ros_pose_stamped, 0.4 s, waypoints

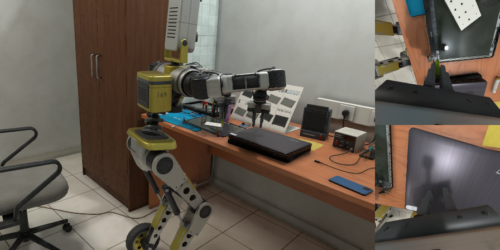R 459 -143 856, 4 4 -100, 62 -79 0, 26. L 371 40 863, -1 3 -100, 99 -13 -2, 10. Base. Camera -671 -1324 1320, 49 82 -29, 86 -50 4
right_pose: {position: {x: 0.4586, y: -0.1428, z: 0.8561}, orientation: {x: -0.945, y: -0.326, z: -0.026, w: 0.011}}
right_gripper: {position: 0.0262}
left_pose: {position: {x: 0.3706, y: 0.0401, z: 0.8633}, orientation: {x: -0.752, y: -0.660, z: -0.003, w: 0.014}}
left_gripper: {position: 0.0102}
base: {forward: 0.0000, left: 0.0000, turn_left: 0.000}

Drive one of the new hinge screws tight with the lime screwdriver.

right_pose: {position: {x: 0.4584, y: -0.1432, z: 0.8563}, orientation: {x: -0.944, y: -0.328, z: -0.024, w: 0.011}}
left_pose: {position: {x: 0.3707, y: 0.0400, z: 0.8637}, orientation: {x: -0.354, y: -0.935, z: -0.010, w: 0.009}}
left_gripper: {position: 0.0002}
base: {forward: -0.0001, left: 0.0000, turn_left: 0.000}
